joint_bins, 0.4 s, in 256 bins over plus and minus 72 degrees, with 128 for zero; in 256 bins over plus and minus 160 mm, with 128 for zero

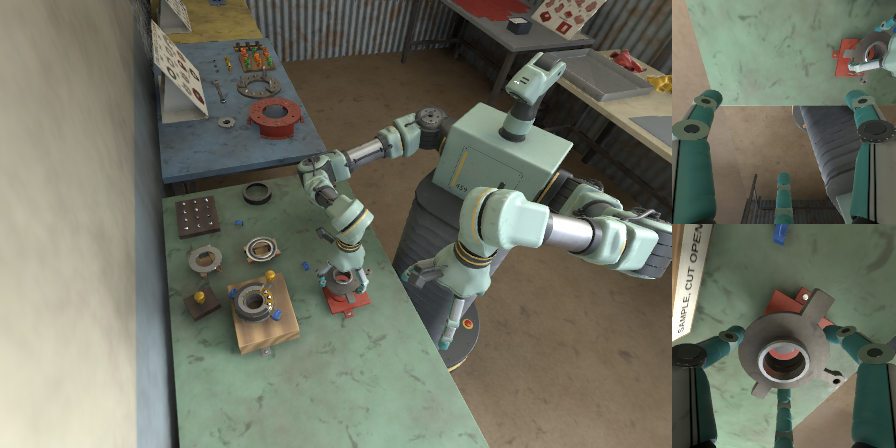R joints 73 30 -62 102 -159 144 39, 499 -148 88, 0 0 -100, -86 51 0, 95, tips 0 -56 147, 49 28 147, -47 27 147. L joints 122 18 -100 68 -106 126 -84, 543 108 332, 0 0 -100, 0 -100 0, 142, tips 0 82 147, 71 -41 147, -71 -41 147. Torso joints 341. Base. Camera 961 142 928, -53 -38 -75, -65 76 7

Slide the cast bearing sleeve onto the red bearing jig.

124 128 127 128 129 122 132 144 128 128 128 128 128 128 128 128 128 128 128 128 128 128 128 128 255 128 128 128 128 128 128 128 128 128 129 128 128 128
